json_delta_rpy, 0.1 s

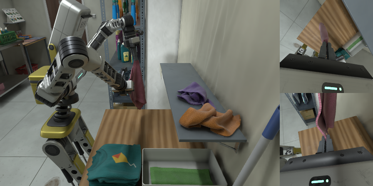R 371 20 1091, 24 72 -65, 97 -16 18, 3. L 405 141 1251, 20 -8 -98, 51 -84 17, 4. Base. Camera 462 -931 1559, -3 89 -45, 100 3 -1

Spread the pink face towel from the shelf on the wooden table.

{"right": {"position": {"x": 3.1, "y": -6.8, "z": 1.9}, "rotation": {"roll": -2.4, "pitch": -0.3, "yaw": -0.2}, "grip": 0.00}, "left": {"position": {"x": 1.8, "y": -0.4, "z": -4.6}, "rotation": {"roll": -0.5, "pitch": 0.1, "yaw": 2.1}, "grip": 0.02}}
